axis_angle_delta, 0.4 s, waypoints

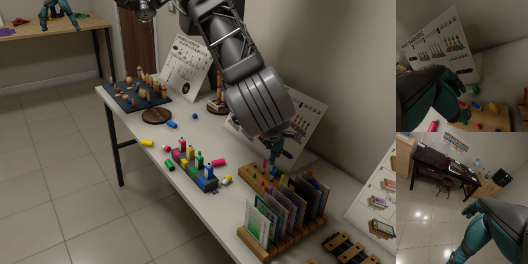R 511 -141 1303, 0 0 -100, 100 0 0, 96, tips 15 -12 123, 23 106 124, 6 106 125, -10 40 66. L -236 152 941, 3 3 -100, 44 89 4, 36, tips 15 -21 124, 23 -72 125, 6 -72 125, -10 -40 66. Base. Camera 52 982 1585, -2 -84 -54, -100 2 1

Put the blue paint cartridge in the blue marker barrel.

right position: 0.0 0.0 0.0; thumb: 0.0 0.0 0.0; index: -0.1 0.0 0.0; middle: -0.1 0.0 0.0; ring: 0.0 0.0 0.0
left position: -0.6 0.2 -2.0; rotation: -0.03 0.10 -0.99 1.9; gripper: 3.6; thumb: 0.0 0.0 0.0; index: 0.0 0.0 0.0; middle: 0.0 -0.1 0.0; ring: 0.0 0.0 0.0
base: 0.0 0.0 0.0
